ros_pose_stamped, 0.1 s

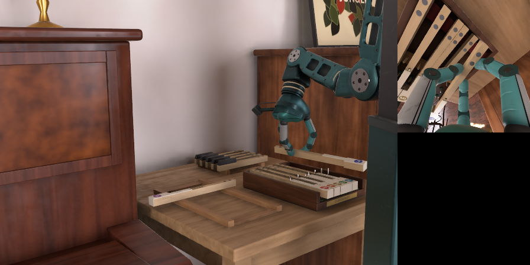R 356 130 102, 16 -11 -98, 68 -71 19, 28, tips 0 -9 152, 25 14 152, -25 14 152. Base. Camera -845 481 371, 98 -7 -17, -8 -100 -2
pose: {position: {x: 0.3560, y: 0.1299, z: 0.1020}, orientation: {x: 0.923, y: 0.373, z: 0.053, w: 0.080}}
gripper: {position: 0.0276}
thumb: {thumb_x: 0.0000, thumb_y: -0.0093, thumb_z: 0.1524}
index: {index_x: 0.0247, index_y: 0.0143, index_z: 0.1523}
middle: {middle_x: -0.0247, middle_y: 0.0142, middle_z: 0.1524}
base: {forward: 0.0000, left: 0.0000, turn_left: 0.000}

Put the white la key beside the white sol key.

pose: {position: {x: 0.3652, y: 0.1157, z: 0.0957}, orientation: {x: 0.956, y: 0.294, z: 0.020, w: 0.014}}
gripper: {position: 0.0127}
thumb: {thumb_x: 0.0000, thumb_y: 0.0037, thumb_z: 0.1455}
index: {index_x: 0.0171, index_y: 0.0105, index_z: 0.1497}
middle: {middle_x: -0.0183, middle_y: 0.0104, middle_z: 0.1503}
base: {forward: 0.0002, left: 0.0000, turn_left: 0.000}
